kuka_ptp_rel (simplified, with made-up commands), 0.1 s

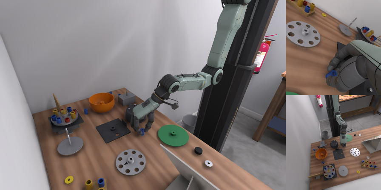R joints 3 1 100 -14 -67 23, 589 -57 890, 0 0 -100, 91 -42 0, 11, tips 20 41 148, 31 70 150, 8 72 150, -13 48 78. Torso joints 783. Base. Camera 969 372 1401, -57 -66 -48, -77 64 3

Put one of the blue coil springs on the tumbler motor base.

PTP_REL {A1 0.11, A2 0.20, A3 1.03, A4 0.18, A5 -1.17, A6 -0.43}
GRIP(0.0)
SET_middle({middle_x 0.0, middle_y -0.9, middle_z -0.8})
SET_ring({ring_x 0.0, ring_y 0.1, ring_z -1.8})
